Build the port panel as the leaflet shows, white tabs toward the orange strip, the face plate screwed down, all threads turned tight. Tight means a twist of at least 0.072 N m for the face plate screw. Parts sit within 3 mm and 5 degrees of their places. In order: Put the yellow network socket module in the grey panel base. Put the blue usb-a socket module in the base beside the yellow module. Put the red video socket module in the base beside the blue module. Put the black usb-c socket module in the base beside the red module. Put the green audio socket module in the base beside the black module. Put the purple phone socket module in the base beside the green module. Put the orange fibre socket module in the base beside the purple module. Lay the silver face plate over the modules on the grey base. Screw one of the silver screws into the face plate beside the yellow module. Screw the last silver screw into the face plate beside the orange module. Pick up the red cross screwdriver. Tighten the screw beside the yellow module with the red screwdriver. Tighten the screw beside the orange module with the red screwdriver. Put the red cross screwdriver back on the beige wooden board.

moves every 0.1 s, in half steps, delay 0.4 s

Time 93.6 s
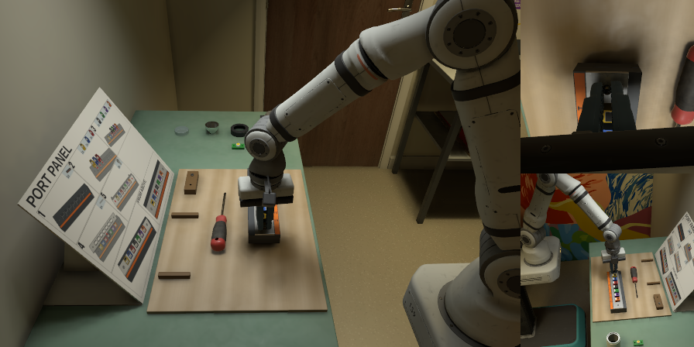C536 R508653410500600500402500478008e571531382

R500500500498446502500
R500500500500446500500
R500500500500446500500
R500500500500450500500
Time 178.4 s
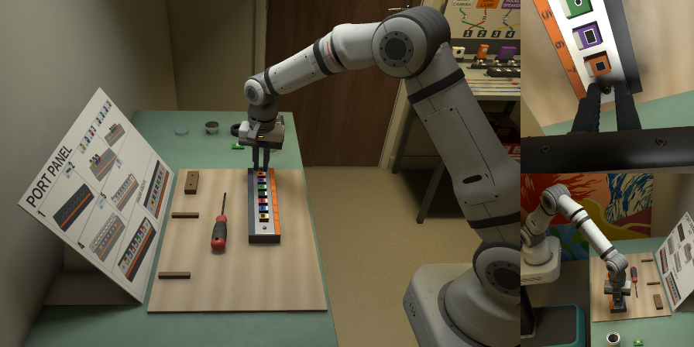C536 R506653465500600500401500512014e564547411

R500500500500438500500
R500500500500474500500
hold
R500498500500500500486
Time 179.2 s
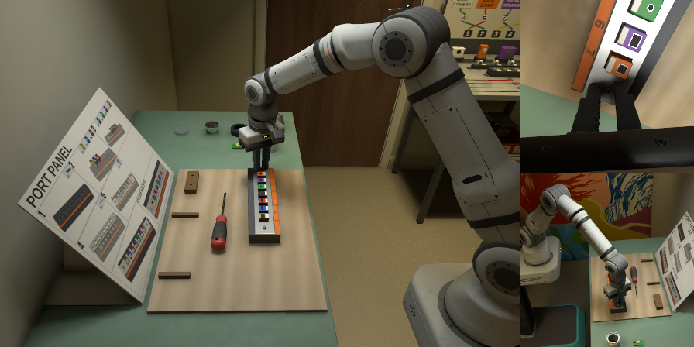C536 R506653465500600500413500450014e564547411

R500500500500546500500
R500500500500586500500
R500500500502606500500
R500500500502610500500
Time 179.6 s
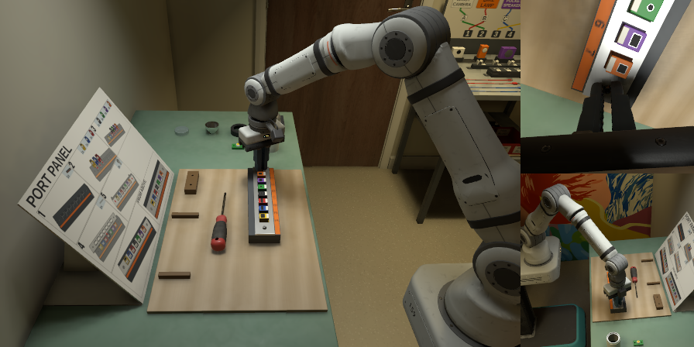C536 R506653465500600500413500451007e564547411

R500500500500612500500
R500500500500608500500
R500500500500582498500
R500500500500554498500
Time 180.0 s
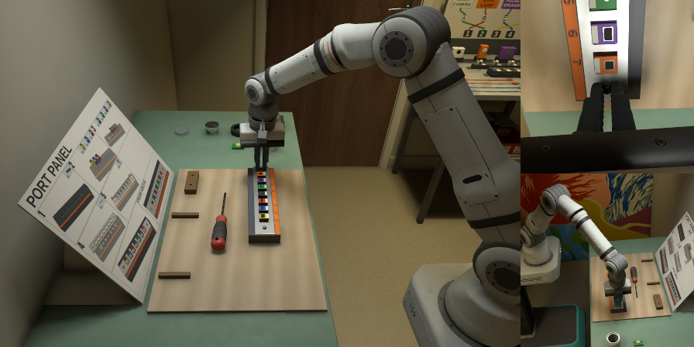C536 R506653465500600500400500500007e564547411

R500500500500540500500
R500500500500536500500
R500500500500536500500
R500500500500536500500
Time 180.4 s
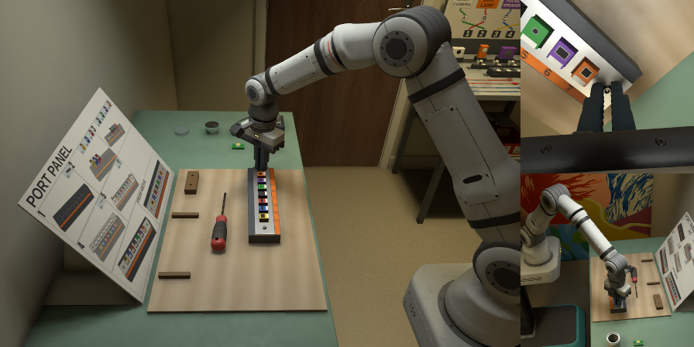C536 R506653465500600500426500567007e564547411

R500500500500536500500
R500500500500536500500
R500500500500536500500
R500500500500536500500
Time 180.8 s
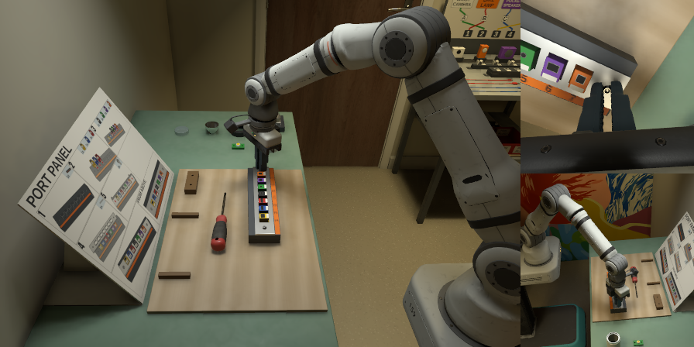C536 R506653465500600500448500585007e564547411

R500500500500536500500
R500500500500542500500
R500500500500568500500
R500500500502594500500
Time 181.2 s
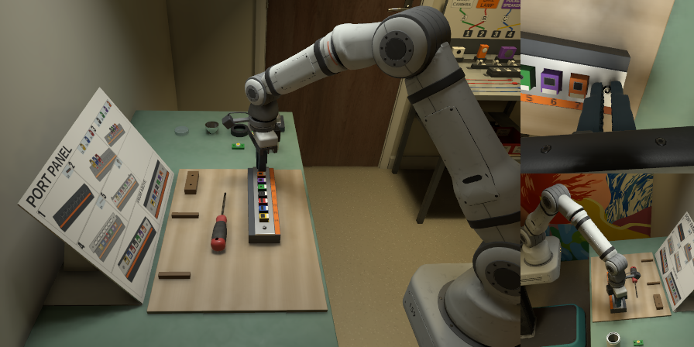C536 R506653465500600500472500596007e564547411

R500500500502608498500
R500500500500610498500
R500500500500610500500
R500500500500612500500
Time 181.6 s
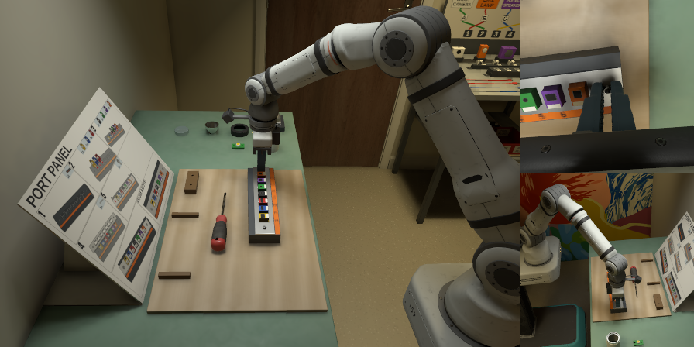C536 R506653465500600499508501600007e564547411

R500500500500612500500
R500500500500612500500
R500500500502610500500
R500500500502610500500
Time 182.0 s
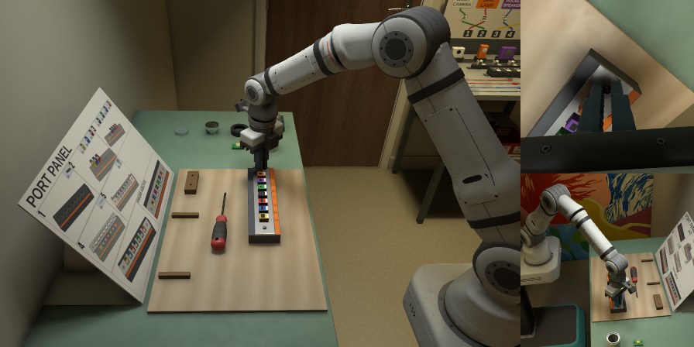C536 R506653465500600500576500565007e564547411

R500500500500612498500
R500500500500612500500
R500500500500612500500
R500500500502612500500
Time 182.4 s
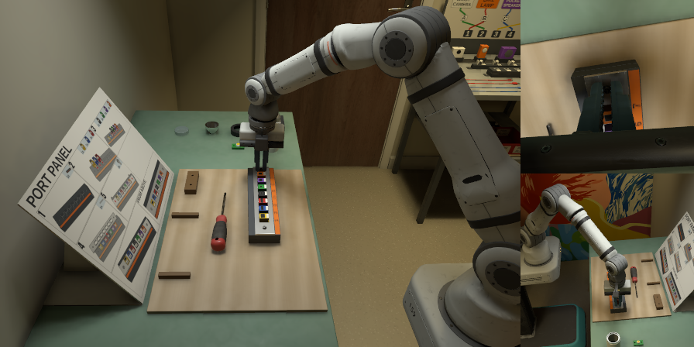C536 R506653465500600500599500489007e564547411

R500500500502610498500
R500500500500610498500
R500500500500612500500
R500500500500604500500
